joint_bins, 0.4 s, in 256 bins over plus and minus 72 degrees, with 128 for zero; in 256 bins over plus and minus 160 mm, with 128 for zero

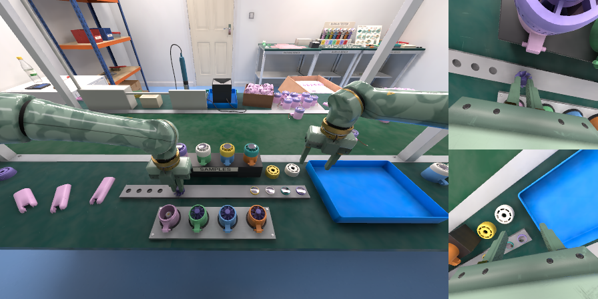R joints 128 49 -119 95 -104 92 -147, 568 -298 94, -1 0 -100, -34 -94 0, 66. L joints 124 33 -122 108 120 -77 91, 511 153 36, -1 0 -100, 0 -100 0, 13. Torso joints 169. Base. Head 0 42. Camera 231 0 456, 74 0 -67, 0 -100 0

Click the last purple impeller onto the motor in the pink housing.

128 128 128 128 128 128 128 154 133 129 129 131 134 124 129 1 128 128 128 128 128 128
